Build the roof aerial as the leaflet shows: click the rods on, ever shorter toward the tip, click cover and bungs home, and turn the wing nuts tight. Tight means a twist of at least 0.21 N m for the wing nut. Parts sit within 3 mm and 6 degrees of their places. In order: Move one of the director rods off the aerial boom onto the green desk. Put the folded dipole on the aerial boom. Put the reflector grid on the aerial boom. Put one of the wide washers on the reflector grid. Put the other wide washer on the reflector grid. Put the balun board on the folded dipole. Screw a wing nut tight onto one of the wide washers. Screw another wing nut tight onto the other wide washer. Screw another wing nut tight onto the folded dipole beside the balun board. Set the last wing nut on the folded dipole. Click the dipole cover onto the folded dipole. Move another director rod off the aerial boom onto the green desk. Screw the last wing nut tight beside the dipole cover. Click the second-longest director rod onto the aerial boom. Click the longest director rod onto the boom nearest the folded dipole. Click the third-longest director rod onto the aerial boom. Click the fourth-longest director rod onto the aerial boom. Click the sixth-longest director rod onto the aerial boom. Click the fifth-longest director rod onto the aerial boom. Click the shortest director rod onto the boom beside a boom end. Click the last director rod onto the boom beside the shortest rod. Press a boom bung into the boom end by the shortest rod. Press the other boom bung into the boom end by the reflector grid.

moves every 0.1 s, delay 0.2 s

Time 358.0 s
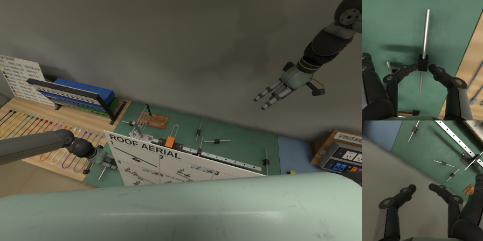C559 R601609343500600500408500461026t500477645i523602629m500521646r477602629e632526278 L392703301508600498404508528023t500522644i523399630m500482645r477398630e361573260

Lt500495500m500504500
Lt500495500m500505500
Lt500493497i500501501m500511496r500501501
Lt500480491i500505504m500531484r500505504
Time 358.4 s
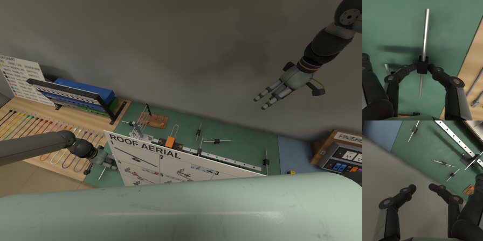C559 R601609343500600500408500461026t500477645i523602629m500521646r477602629e632526278 L392704301508600498404508528020t500520645i523397629m500482647r477398629e361574260

Lt500470483i500506505m500544470r500506505
L501492499t500470483i500506505m500544470r500506505
L501483499t500469483i500506505m500545469r500506505
L500472499t500469482i500506505m500546467r500506505
L500462498t500468482i500507505m500547466r500507505
